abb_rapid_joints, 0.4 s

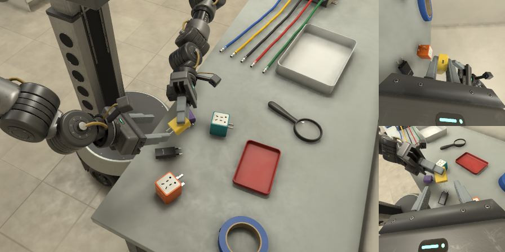R joints 18 88 -37 108 -26 31 55, 459 -413 153, 42 74 -52, 88 -47 4, 59. L joints 48 -13 -84 71 5 -19 -59, 496 -346 124, 42 -89 -16, -18 -25 95, 20. Torso joints 728. Camera 716 -795 740, -25 57 -78, 90 44 3
T_ROB_R: MoveAbsJ [18.0,87.7,-36.9,107.6,-26.3,30.6,54.6], vmax, fine, tool0;
T_ROB_R: g_MoveTo 58.8;
T_ROB_L: MoveAbsJ [47.7,-13.4,-83.9,70.9,4.7,-18.8,-59.0], vmax, fine, tool0;
T_ROB_L: g_MoveTo 20.1;
Set_torso [727.7];

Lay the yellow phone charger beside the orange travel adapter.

T_ROB_R: MoveAbsJ [18.0,87.4,-36.9,108.5,-26.1,29.6,55.1], vmax, fine, tool0;
T_ROB_L: MoveAbsJ [47.8,-13.4,-83.9,70.9,4.7,-18.8,-59.0], vmax, fine, tool0;
T_ROB_L: g_MoveTo 0.4;
